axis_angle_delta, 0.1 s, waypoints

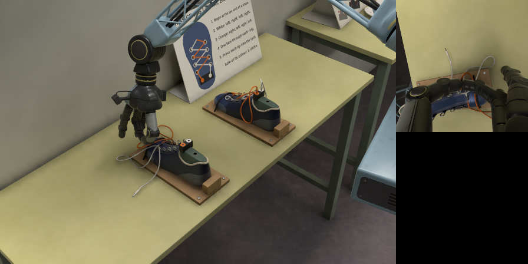R 812 66 102, -10 34 -93, 86 -45 -26, 0, tips 0 -12 158, 30 94 176, 0 8 160, -30 95 176. Base. Camera 59 969 1087, 41 -66 -63, -86 -52 -2

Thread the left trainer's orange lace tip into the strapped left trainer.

position: -0.6 -1.0 -0.7; rotation: 0.03 0.20 -0.98 0.6; thumb: 0.0 1.7 -1.2; index: 0.0 0.0 0.0; middle: 0.0 -2.6 -1.9; ring: 0.0 0.0 0.0
base: 0.0 0.0 0.0
